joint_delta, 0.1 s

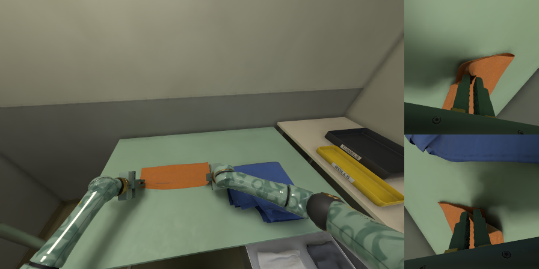R joints 45 28 -69 91 37 -72 -5, 541 -116 830, 59 11 -80, -81 2 -59, 8. L joints 21 27 -22 89 56 -65 -62, 552 229 829, 56 -31 -77, 81 0 59, 8. Torso joints 378. Base. Head -8 38. Camera 138 -12 1427, 78 -11 -62, -14 -99 0

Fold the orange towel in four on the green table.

R499500500501499499501508 L499501500501500501500508 B500500500
